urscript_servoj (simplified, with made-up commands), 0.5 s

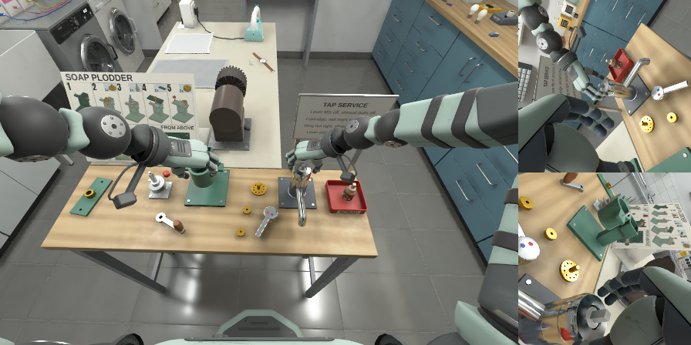R joints 132 22 16 103 -11 -16 -80, 524 -124 138, 15 -3 -99, 29 96 2, 54, tips 12 6 104, 20 72 105, 5 72 105, -9 33 55. L joints 169 27 12 132 -4 -15 -79, 415 129 260, 28 7 -96, -24 97 0, 40, tips 13 -13 105, 20 -65 105, 5 -66 105, -8 -33 55. Torso joints 821. Base. Head 0 53. Camera 128 1 645, 60 0 -80, 0 -100 0
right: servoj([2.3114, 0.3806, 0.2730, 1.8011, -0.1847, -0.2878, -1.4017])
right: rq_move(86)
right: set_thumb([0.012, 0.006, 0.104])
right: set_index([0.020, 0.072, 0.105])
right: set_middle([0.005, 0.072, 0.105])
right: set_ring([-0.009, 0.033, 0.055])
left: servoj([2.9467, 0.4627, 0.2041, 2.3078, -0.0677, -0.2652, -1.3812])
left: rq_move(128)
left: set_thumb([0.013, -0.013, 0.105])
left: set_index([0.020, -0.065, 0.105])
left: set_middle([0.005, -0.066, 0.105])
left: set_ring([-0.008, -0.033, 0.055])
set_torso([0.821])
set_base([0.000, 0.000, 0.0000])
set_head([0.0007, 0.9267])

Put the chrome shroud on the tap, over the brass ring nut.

right: servoj([2.2867, 0.3935, 0.3030, 1.6823, -0.1867, -0.5116, -1.2999])
right: rq_move(147)
right: set_thumb([0.012, 0.015, 0.104])
right: set_index([0.020, 0.062, 0.105])
right: set_middle([0.005, 0.063, 0.105])
right: set_ring([-0.009, 0.034, 0.055])
left: servoj([2.9479, 0.4631, 0.2037, 2.3090, -0.0675, -0.2651, -1.3814])
left: rq_move(127)
left: set_thumb([0.012, -0.012, 0.105])
left: set_ring([-0.008, -0.034, 0.055])
set_base([0.000, 0.000, 0.0001])
